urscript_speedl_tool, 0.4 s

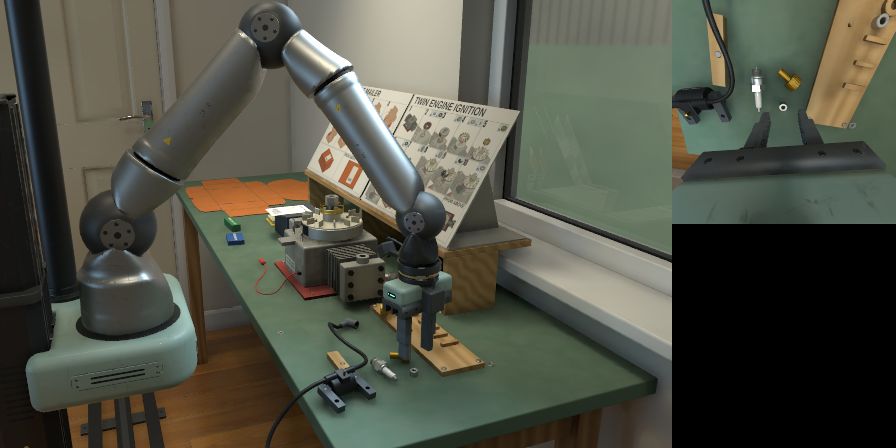R 129 484 905, 0 100 0, 80 0 60, 39. Base. Camera 539, 0 29 96, 100 0 0

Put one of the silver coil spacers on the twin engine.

speedl(in_tool([0.002, 0.000, 0.087, -0.01, -0.01, 0.02]), a=5)
rq_move(198)
set_base([0.000, 0.000, 0.000])
